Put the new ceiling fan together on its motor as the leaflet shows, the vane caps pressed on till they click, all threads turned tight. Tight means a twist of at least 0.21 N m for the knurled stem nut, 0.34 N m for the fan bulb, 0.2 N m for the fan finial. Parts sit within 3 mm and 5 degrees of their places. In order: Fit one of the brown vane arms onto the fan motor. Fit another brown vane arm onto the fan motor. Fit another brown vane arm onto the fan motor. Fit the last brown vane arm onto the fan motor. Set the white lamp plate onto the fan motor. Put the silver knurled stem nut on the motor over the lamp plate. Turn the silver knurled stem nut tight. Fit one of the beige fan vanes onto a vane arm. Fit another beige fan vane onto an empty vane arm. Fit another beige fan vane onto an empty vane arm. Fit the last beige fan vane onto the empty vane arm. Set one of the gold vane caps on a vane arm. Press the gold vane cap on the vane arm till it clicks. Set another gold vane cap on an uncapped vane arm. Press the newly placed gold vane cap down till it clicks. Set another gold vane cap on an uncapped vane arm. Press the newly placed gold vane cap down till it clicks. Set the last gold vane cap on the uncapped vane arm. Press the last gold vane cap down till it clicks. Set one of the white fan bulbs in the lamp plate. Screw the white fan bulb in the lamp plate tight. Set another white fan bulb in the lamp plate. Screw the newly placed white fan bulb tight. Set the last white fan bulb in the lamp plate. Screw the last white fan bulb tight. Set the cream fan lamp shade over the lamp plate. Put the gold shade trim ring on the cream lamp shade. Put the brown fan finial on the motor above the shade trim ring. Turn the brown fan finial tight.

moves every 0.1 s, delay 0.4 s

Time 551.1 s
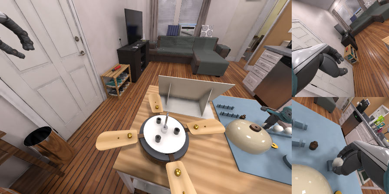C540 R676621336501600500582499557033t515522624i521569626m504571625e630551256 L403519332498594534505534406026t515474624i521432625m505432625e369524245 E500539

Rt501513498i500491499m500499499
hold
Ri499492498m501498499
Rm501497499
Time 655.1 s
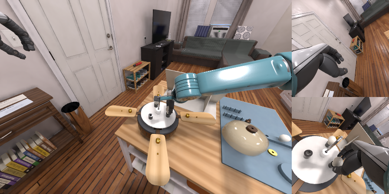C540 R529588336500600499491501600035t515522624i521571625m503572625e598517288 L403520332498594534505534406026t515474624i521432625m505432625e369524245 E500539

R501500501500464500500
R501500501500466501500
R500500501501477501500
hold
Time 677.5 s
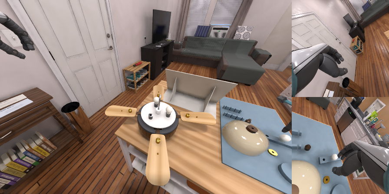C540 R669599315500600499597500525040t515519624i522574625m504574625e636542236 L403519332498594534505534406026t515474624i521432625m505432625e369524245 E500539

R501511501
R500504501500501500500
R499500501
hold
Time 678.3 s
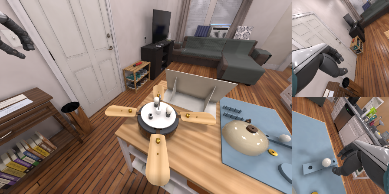C540 R684606312500600500598500521040t515519624i522574625m504574625e636542240 L403519332498594534505534406026t515474624i521432625m505432625e369524245 E500539

R500510507
R500517511500499499500
R500521513501499499500
R500523510
R500522505
R500518501
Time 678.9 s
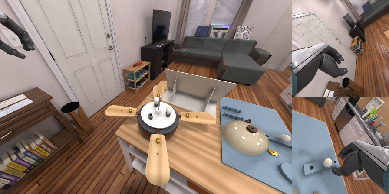C540 R684608314500600500598500522043t515518624i521576625m504576625e635542241 L403519332498594534505534406026t515474624i521432625m505432625e369524245 E500539

R500513500
R500507500
hold
hold
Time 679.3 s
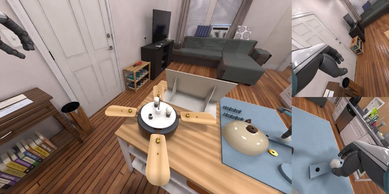C540 R684619318501600500597499523045t515517624i521576625m504577625e633543249 L403519332498594534505534406026t515474624i521432625m505432625e369524245 E500539

R500500500
hold
hold
Rt500505501i500495500m500495500
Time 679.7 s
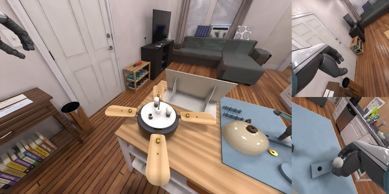C540 R684621318501600501597499523045t515517624i521576625m504577625e633544250 L403519332498594534505534406026t515474624i521432625m505432625e369524245 E500539

R500500500500499500500
Rm500495500
R500500500500500500500t500505500i500495500m500495500
Rt500505500i500495500m500495500
Rt500505500m500495500
Rt500502500i500499500m500499500
Rt501507498i500497499m500499499
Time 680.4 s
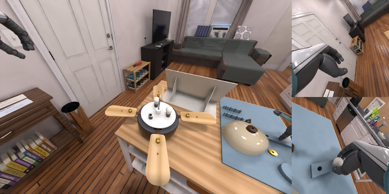C540 R684621318501600501597499523036t515521625i521572625m504572625e633544250 L403519332498594534505534406026t515474624i521432625m505432625e369524245 E500539

Rt501512497i500494499m500497499
Rt501514496i500492498m500496498
Rm500495498
Rt501513497i500490498m500494498
R500498500
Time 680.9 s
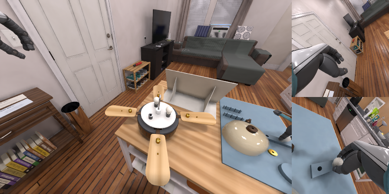C540 R684621318501600501597499523031t515524625i521569625m504569625e633544250 L403519332498594534505534406026t515474624i521432625m505432625e369524245 E500539

R500490500
R500479500500499500500
R500463500500494500500
R500451499500488500500
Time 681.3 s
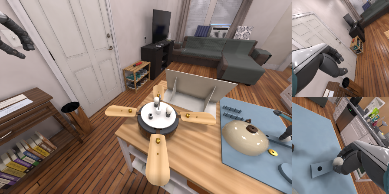C540 R684621318501600501597499523029t515525624i521568625m504569625e633544250 L403519332498594534505534406026t515474624i521432625m505432625e369524245 E500539

R500444499500482500500
R499443500499479500500
R496445500499477500500
R490449500500476500500
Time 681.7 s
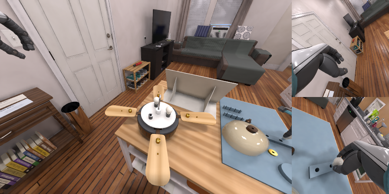C540 R684613318501600501596499527029t515525624i521568626m504569625e634542246 L403519332498594534505534406026t515474624i521432625m505432625e369524245 E500539

R475460499500474500500
R460474498500474500500
R450488498499475501500
R445497498499476501500
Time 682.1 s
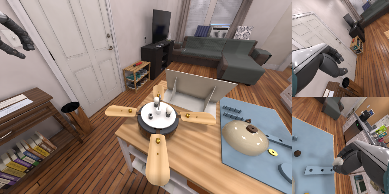C540 R683586318501600501582499557029t515525624i521568626m504569625e636541234 L403519332498594534505534406026t515474624i521432625m505432625e369524245 E500539

R442501498499477501500
R441502498499478501500
R441502498500478501500e498507492
R441502498500477501500e499507495
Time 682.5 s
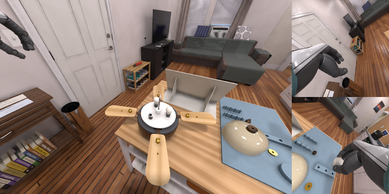C540 R668576317501600501559499580029t515525624i521568626m504569625e637543228 L403519332498594534505534406026t515474624i521432625m505432625e369524245 E500539

R442501498499477501500
R442502498499477501500
R441502498499477501500
R441501498499477501500
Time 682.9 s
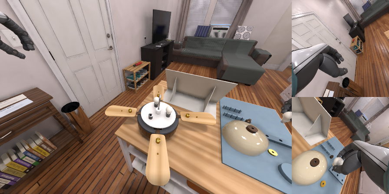C540 R641576316501600501526499597029t515525624i521568626m504569625e636547221 L403519332498594534505534406026t515474624i521432625m505432625e369524245 E500539

R441501498499478501500
R442502498499478501500
R442501498500477501500
R442501498500477501500
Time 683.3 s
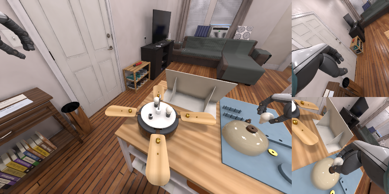C540 R616576315501600500492500600029t515525624i521568626m504569625e637545223 L403519332498594534505534406026t515474624i521432625m505432625e369524245 E500539

R442500498499478501500
R442500498499478501500t500513497m501495499
R442500498500477501500e493483536 Le500500499
R443501498500477501500e490481538
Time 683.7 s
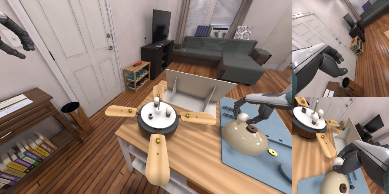C540 R591577313500600500460500592029t515525624i521568626m504569625e637541231 L403519332498594534505534406026t515474624i521432625m505432625e369524245 E500539

R444500500500478500500e486480543
R443500502500478500500e480482548
R443500507500477501500e473482551
R445500513500477501500
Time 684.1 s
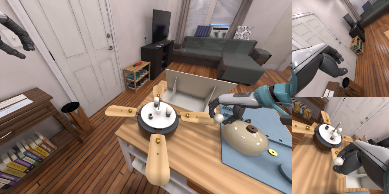C540 R567577312500600499432500573029t515525624i522568626m504569625e634534247 L403519332498594534505534406026t515474624i521432625m505432625e369524245 E500539

R447500520500478500500
R448500524500478500500
R449500526500478501500
R450500526500478501500e449503542
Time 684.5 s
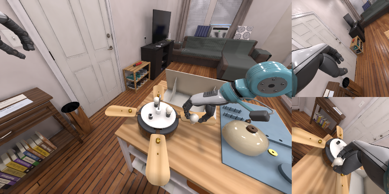C540 R542577314501600499411501546029t515525624i522568626m505569625e623526268 L403519332498594534505534406026t515474624i521432625m505432625e369524245 E500539

R455500524500480500500
R462501520501483500500
R476508512501489501500
R489513506500495501500
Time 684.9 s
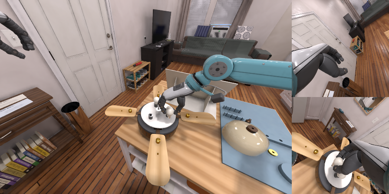C540 R520577324501600498401501515029t515525624i522568626m505569625e602527289 L403519332498594534505534406026t515474624i521432625m505432625e369524245 E500539

R497510502
R499503501501500500500
R500500500
hold
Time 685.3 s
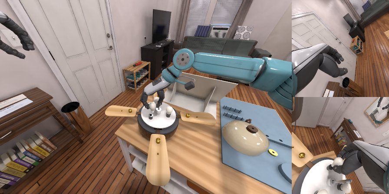C540 R507579331501600498400501494029t515525624i522568626m505569625e589531297 L403519332498594534505534406026t515474624i521432625m505432625e370524245 E500539

Rt502513497i499491497
hold
hold
R500501501
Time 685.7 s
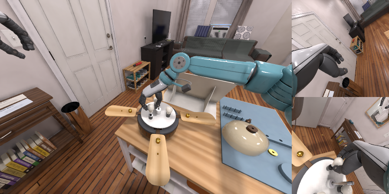C540 R506580331501600499400501493029t515525624i522568626m505569625e589531297 L403519332498594534505534406026t515474624i521432625m505432625e369524245 E500539

R501503502
R501504502499500501500
R501505502
R501505502500500501500
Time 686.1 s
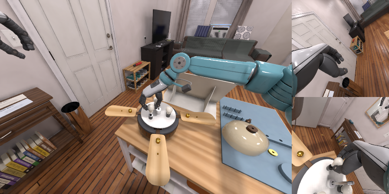C540 R506580331501600499400501494029t516525624i521568625m505569625e589531297 L403519332498594534505534406026t515474624i521432625m505432625e369524245 E500539

R501505501
R501505500
R500506500
R500506500
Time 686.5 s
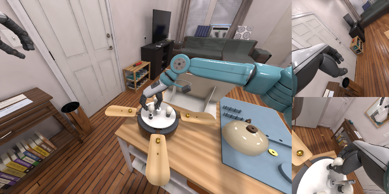C540 R506582332500600498400500494029t516525624i521568625m505569625e589533297 L403519332498594534505534406026t515474624i521432625m505432625e369524245 E500539

R500506500
R500505500
R500500500
Rm500494498
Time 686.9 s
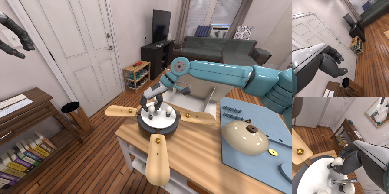C540 R506585332499600498400499493029t516525624i521568625m505569625e589534297 L403519332498594534505534406026t515474624i521432625m505432625e369524245 E500539

Rt499504499i500499500m500494498
Rm500493498
Ri500499501
Rt498505499
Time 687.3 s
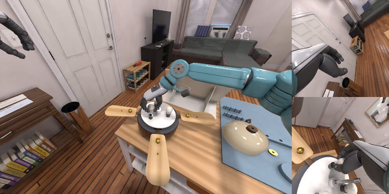C540 R506585332499600498400499493016t517533623i521560623m505568625e589535297 L403519332498594534505534406026t515474624i521432625m505432625e369524245 E500539

hold
R500500499502500500500t498501501i500502501m500496499
R500501498504500500500t498500500i500503501
R500502497506500500500
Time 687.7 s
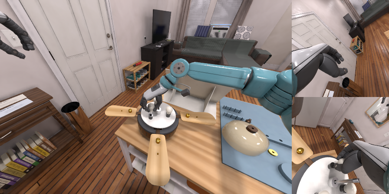C540 R506585332499600498400499493016t517532623i521559623m504566625e589535297 L403519332498594534505534406026t515474624i521432625m505432625e369524245 E500539

R500503496507500500500t499504499i501500500m500495499
R500503496507500500500i500499500m500496499
R500502496506500500500
R500502496506500500500
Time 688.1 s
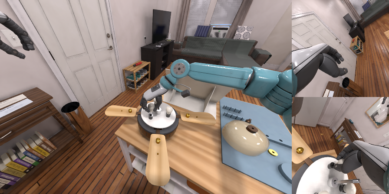C540 R506586332499600502400499493019t515530624i521561625m504566625e591534296 L403519332498594534505534406026t515474624i521432625m505432625e369524245 E500539

R500502496507500500500
R500502497505500500500m500496499
hold
hold
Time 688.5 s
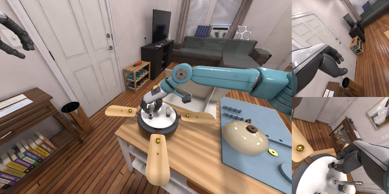C540 R506587330499599512400500493018t515530624i521560625m504565625e593533295 L403519332498594534505534406026t515474624i521432625m505432625e369524245 E500539

hold
hold
hold
R499500499500500499500
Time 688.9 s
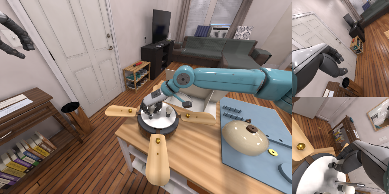C540 R506587330499598518400500494018t515530624i521560625m504565625e594532294 L403519332498594534505534406026t515474624i521432625m505432625e369524245 E500539

R498499498499500498500
R498499498
R499500499
R500503500
R500504500
R500505500
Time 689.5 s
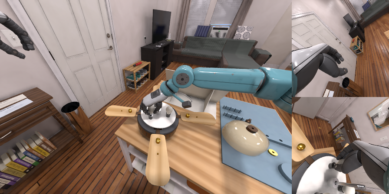C540 R506587329501599517400502494018t515530624i521560625m504565625e593532295 L403519332498594534505534406026t515474624i521432625m505432625e369524245 E500539

R500505500
R500504500
R500503500
hold
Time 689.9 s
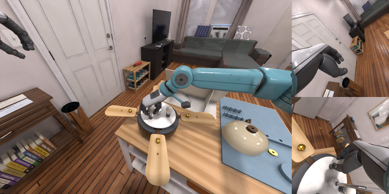C540 R506588329501599517400502494018t515530624i521560625m504565625e593532295 L403519332498594534505534406026t515474624i521432625m505432625e369524245 E500539

Rt501504500i500499500m500499500
Rt501504499i500498499m500499500
Rt500499501i500500501m500499501
Rt500501501i500498501m500497501
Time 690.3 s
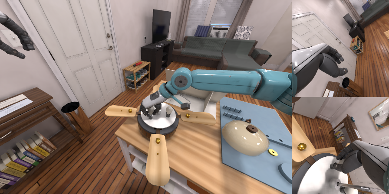C540 R506590329501599517400502494013t515533623i521560625m504562624e593533295 L403519332498594534505534406026t515474624i521432625m505432625e369524245 E500539

Rm500496501
Rt500503501i500495500m500495500
Rt500504500i500494500m500494500
Rt500498500i501500500m500502500
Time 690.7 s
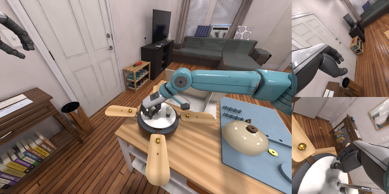C540 R506590329501599517400502494009t515536623i521559624m504561625e593533295 L403519332498594534505534406026t515474624i521432625m505432625e369524245 E500539

Rt500492500i500509500m500510500
Rt500485500i500516500m500518499
Rt500482500i500519500m500518500
Rt500484500i500517500m500515500
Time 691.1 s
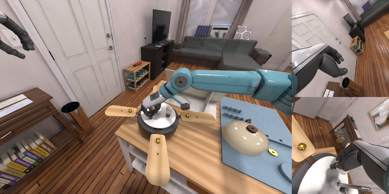C540 R506590329501599517400502494003t515538625i521555626m504555626e593533295 L403519332498594534505534406026t515474624i521432625m505432625e369524245 E500539

Rt500489500
hold
hold
hold
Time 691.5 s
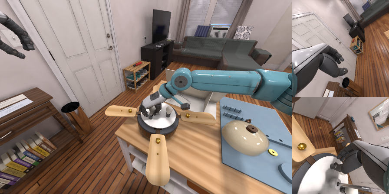C540 R506590329501599517400502494035t515522625i521571626m504573625e593533295 L403519332498594534505534406026t515474624i521432625m505432625e369524245 E500539

hold
hold
R500499502499504500500
R501497505497508501500
R501495508495512502500
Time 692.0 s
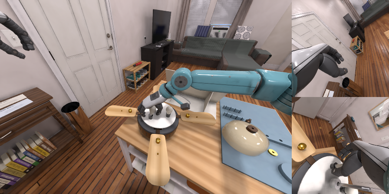C540 R506590329501599517400502494050t515514625i521579626m504580625e593533295 L403519332498594534505534406026t515474624i521432625m505432625e369524245 E500539

R502494510494515502500
R502494511494517501500
R501495510494517501500
R501496508493519501500
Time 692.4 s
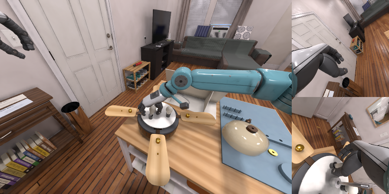C540 R506589331501599513400501504050t515514625i521579626m504580625e593532295 L403519332498594534505534406026t515474624i521432625m505432625e369524245 E500539

R501497506492520501500e498490499
R501498504491521501500e497488499
R500500503490522501500e496487499
R500500502490522501500
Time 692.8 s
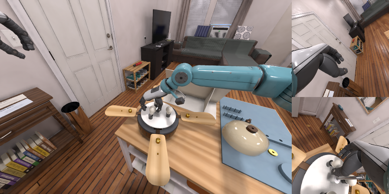C540 R507587334502600503405501530050t515514625i521579626m504580625e593530295 L403519332498594534505534406026t515474624i521432625m505432625e369524245 E500539

R500500502491522501500
R500500501491522501500
R500500501490522501500
R501500502491520500500
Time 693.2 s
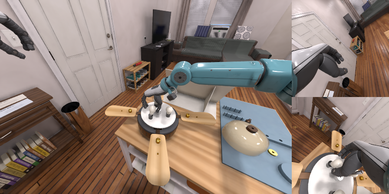C540 R507586335499599488419506558050t515514625i521579626m504580625e591525295 L403519332498594534505534406026t515474624i521432625m505432625e369524245 E500539

R501500502493517500500
R500500501496511500500
hold
hold
